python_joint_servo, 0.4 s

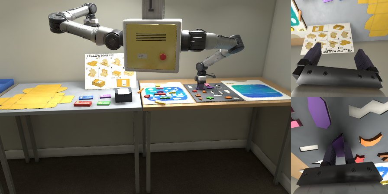R joints 83 47 -122 93 82 -54 -54, 500 -307 25, 0 0 -100, -97 -26 0, 25. L joints 6 102 12 108 108 -103 21, 366 515 446, 0 0 -100, 0 100 0, 94. Torso joints 388. Base. Camera -1267 -189 613, 92 17 -36, 18 -98 -1
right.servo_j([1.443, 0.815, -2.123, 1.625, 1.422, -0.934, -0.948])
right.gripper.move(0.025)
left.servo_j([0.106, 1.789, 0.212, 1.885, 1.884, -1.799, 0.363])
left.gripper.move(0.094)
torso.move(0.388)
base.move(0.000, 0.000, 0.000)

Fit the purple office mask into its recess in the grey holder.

right.servo_j([1.441, 0.814, -2.123, 1.625, 1.422, -0.933, -0.948])
right.gripper.move(0.040)
